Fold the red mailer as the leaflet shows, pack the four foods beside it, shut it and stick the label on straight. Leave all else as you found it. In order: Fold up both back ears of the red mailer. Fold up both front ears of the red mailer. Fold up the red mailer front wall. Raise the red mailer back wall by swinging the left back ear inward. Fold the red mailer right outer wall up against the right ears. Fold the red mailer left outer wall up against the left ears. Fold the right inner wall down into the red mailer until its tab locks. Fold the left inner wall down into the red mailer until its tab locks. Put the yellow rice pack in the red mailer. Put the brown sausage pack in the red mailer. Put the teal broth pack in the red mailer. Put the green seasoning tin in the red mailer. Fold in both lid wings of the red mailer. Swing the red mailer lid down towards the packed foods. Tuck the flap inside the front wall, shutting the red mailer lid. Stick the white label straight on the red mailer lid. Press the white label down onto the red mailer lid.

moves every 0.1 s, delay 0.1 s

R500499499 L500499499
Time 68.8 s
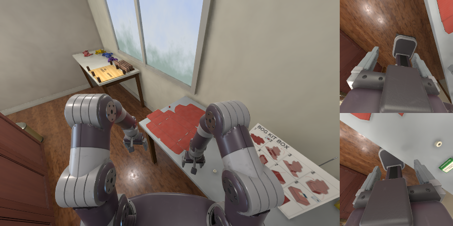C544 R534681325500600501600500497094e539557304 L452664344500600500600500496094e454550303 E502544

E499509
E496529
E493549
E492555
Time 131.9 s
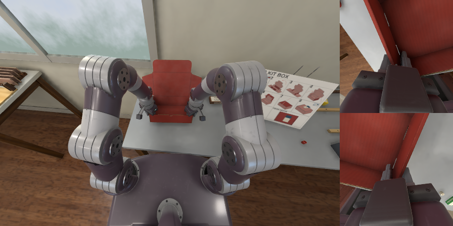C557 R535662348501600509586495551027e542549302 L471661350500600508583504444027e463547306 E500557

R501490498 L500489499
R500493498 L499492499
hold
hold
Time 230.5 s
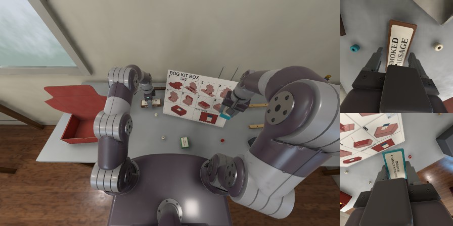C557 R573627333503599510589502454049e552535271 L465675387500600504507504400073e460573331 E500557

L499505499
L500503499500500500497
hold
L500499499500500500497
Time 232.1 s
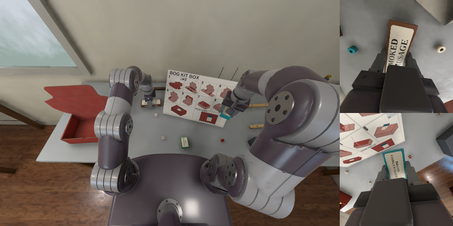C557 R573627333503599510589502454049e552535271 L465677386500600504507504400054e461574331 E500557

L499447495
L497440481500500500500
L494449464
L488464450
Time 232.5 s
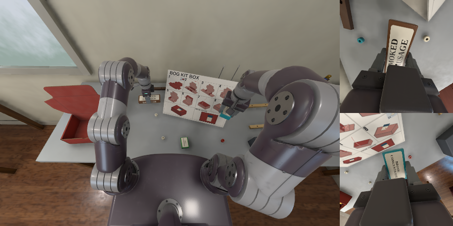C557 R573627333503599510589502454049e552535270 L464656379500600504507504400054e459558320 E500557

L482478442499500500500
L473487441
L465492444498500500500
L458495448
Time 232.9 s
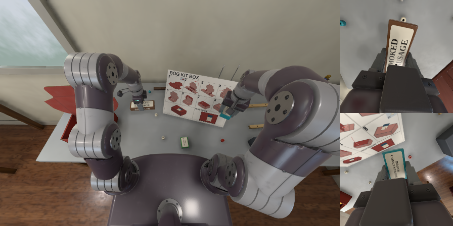C557 R573627333503599510589502454049e552535271 L454650356500600503507503400054e454544304 E500557

L453497451
L451498454
L449498457
L444498465
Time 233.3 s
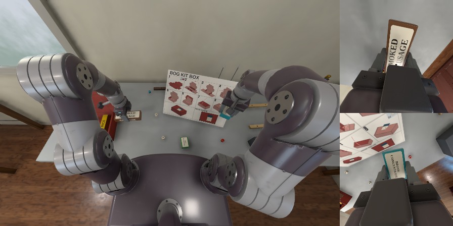C557 R573627333503599510589502454049e552535271 L434649337501600503507503400054e445539292 E500557

L440499474498500501500
L437500482
L435500488
L433499490
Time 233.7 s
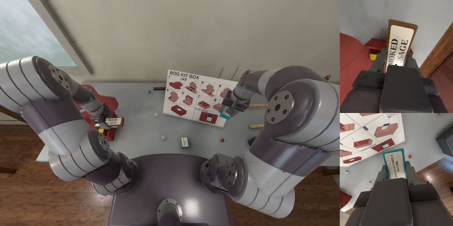C557 R573627333503599510589502454049e552535271 L408650329501600501507501400054e434541290 E500557

L434499490499500501500
L434499490
L436499490
L447498492
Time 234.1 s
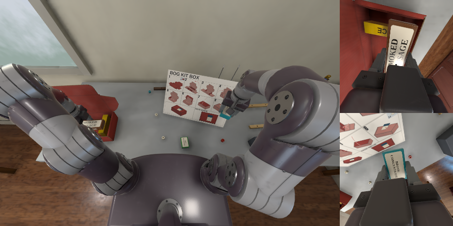C557 R574627333503599510589502454049e552535271 L384650326501600500506500400054e423545291 E500557

L462498494
L479498496
hold
hold
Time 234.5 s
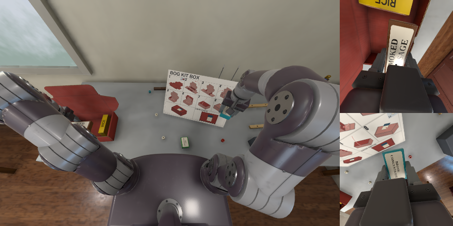C557 R574627333503599510589502454049e553535271 L370650324500600500506500400054e414550291 E500557

hold
hold
hold
L500515498
L500532498
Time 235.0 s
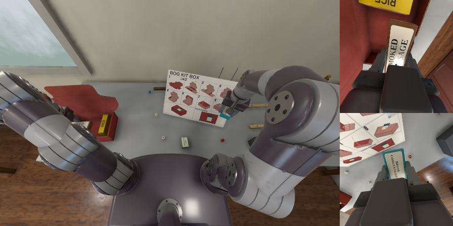C557 R574627333503599510589502454049e552535271 L370650324500600500506500400054e413551292 E500557

L501540498
L501539499
L501535499
L502529499
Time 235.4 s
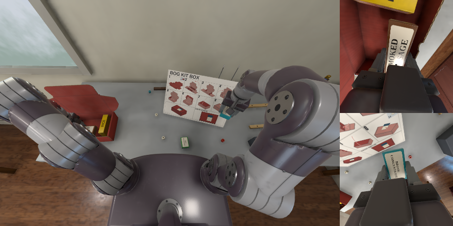C557 R574627333503599510589502454049e553535271 L370668323500600500507500400054e407559296 E500557

L502520499
L502511499
L501503499
L501501498500500500508
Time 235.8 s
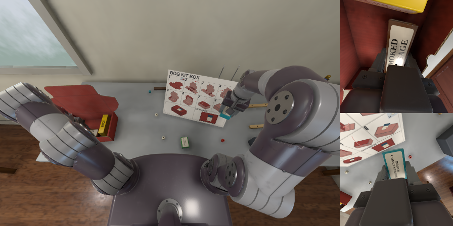C557 R574627333503599510589502454049e553535271 L370675323500600500507500400054e405563298 E500557

hold
L501499499
hold
hold
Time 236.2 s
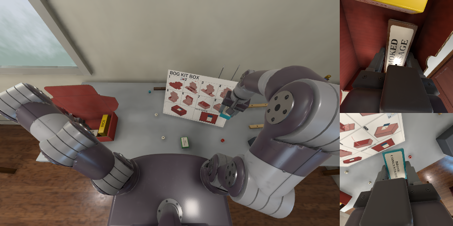C557 R573627333503599510589502454049e552535271 L370676323500600500507500400062e404564298 E500557

L501499499
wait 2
L501481499
L500463499
L500455499
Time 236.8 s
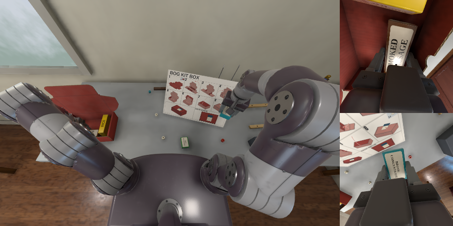C557 R574627333503599510589502454049e553535271 L370671323500600500507500400062e407559296 E500557

L501456499
L501459500
L500464500
L500477500
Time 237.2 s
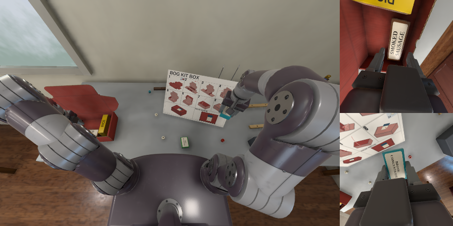C557 R573627333503599510589502454049e552535271 L370654323500600500507500400062e413550292 E500557

hold
hold
hold
hold
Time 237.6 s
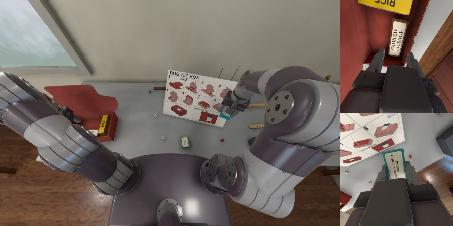C557 R574627333503599510589502454049e552535271 L370650323500600500507500400062e414550291 E500557

hold
B499504500
B497512501
B494521502
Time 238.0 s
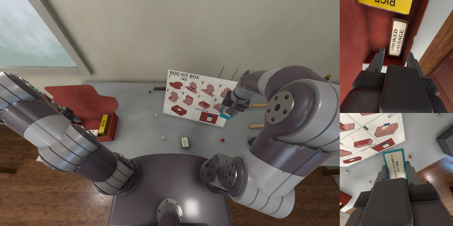C557 R573627333503599510589502454049e552535271 L370650323500600500507500400062e413550291 E500557

B491530503
B489538503
B487546503
B485552504
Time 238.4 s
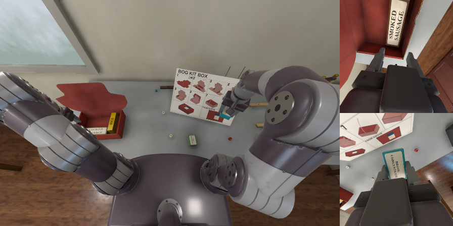C557 R573627333503599510589502454049e552535271 L370650323500600500507500400062e413550291 E500557

B484557505
B483561505
B482565505
B480568506
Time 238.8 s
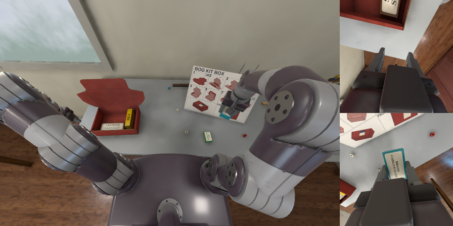C557 R573627333503599510589502454049e556535272 L370650323500600500507500400062e417550292 E500557

B480569506
L499499498 B480569506
B481568506
B481566505
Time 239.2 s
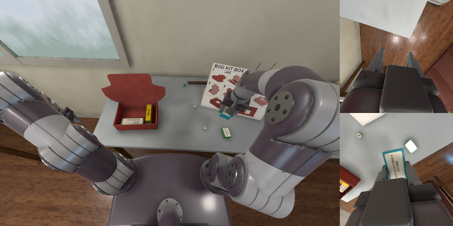C557 R574627333503599510589502454049e553535271 L370650323500600500507500400062e414550291 E500557

B482562505
B483557505
B485553505
B487546504
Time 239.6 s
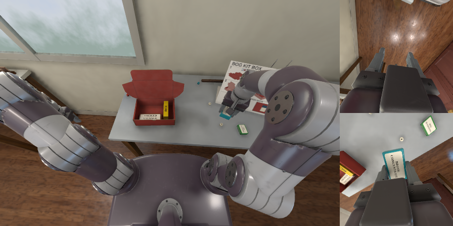C557 R574627333503599510589502454049e553535271 L371650323500600500507500400062e415549291 E500557

B489539503
B491531502
B494523502
B496514501
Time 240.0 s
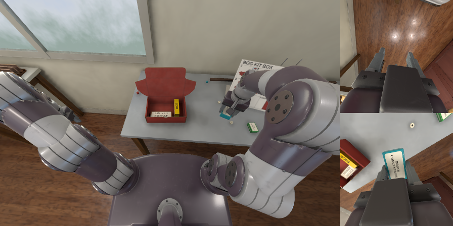C557 R574627333503599510589502454049e554535272 L371650323500600500507500400062e415549291 E500557

hold
hold
hold
hold
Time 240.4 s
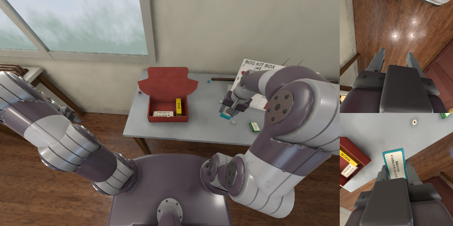C557 R574627333503599510589502454049e552535271 L370650323500600500506500400062e414549291 E500557

hold
hold
hold
hold
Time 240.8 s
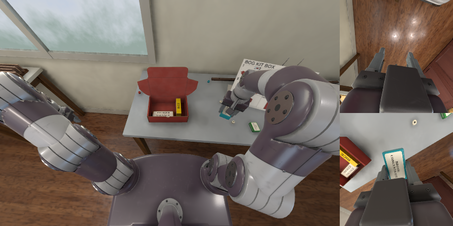C557 R574627333503599510589502454049e553535271 L370650323500600500507500400062e414550291 E500557

R498500501500499500500
R479506511501496500500e499497511 Le500501500
R458512523501492500500e497495523 Le500502500
R447515529501490500500e493499530 Le500502500
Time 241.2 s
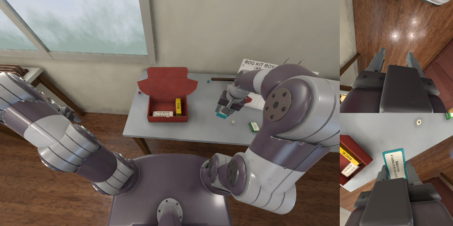C557 R567629337503599511590502457049e552535273 L370650323500600500507500400062e414550291 E500557

R445516530502490500500e489505530
R444516530502490500500
R444516529502489500500
R445516529502489500500
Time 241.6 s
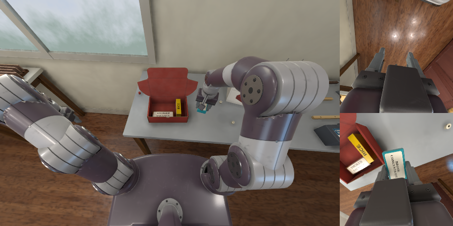C557 R541638351503599512596501473049e546539289 L370651323500600500507500400062e414551291 E500557

R445516529502489501500
R445516530502489501500
R445515530503490500500
R445515529503490500500
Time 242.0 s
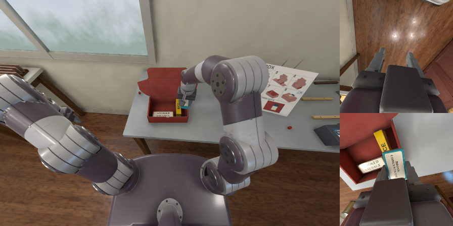C557 R521644362502599514599500486049e538544299 L370651323500600500507500400062e414551291 E500557

R447515528502490501500
R456512523502491501500
R469508517502493500500
R484503509
